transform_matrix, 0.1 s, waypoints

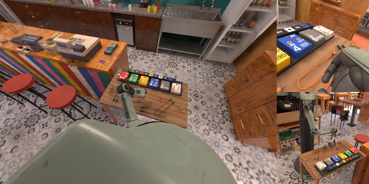R 474 318 65, 28 19 -94, 58 -82 1, 5, tips 22 39 129, 24 74 131, 8 52 89, -13 48 80. Base. Head 38 57. Camera 86 43 817, 44 34 -83, 61 -79 0
matrix: 0.767 0.575 0.285 0.474 0.544 -0.818 0.187 0.318 0.340 0.012 -0.940 0.065; gripper: 0.005; thumb: 0.022 0.039 0.129; index: 0.024 0.074 0.131; middle: 0.008 0.052 0.089; ring: -0.013 0.048 0.080
base: 0.000 0.000 0.000
head: 0.655 0.988

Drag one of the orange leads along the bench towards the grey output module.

matrix: 0.764 0.582 0.280 0.479 0.550 -0.813 0.190 0.321 0.338 0.009 -0.941 0.059; gripper: 0.006; thumb: 0.022 0.038 0.129; middle: 0.008 0.053 0.089; ring: -0.013 0.049 0.080
base: 0.000 0.000 0.001
head: 0.653 0.988
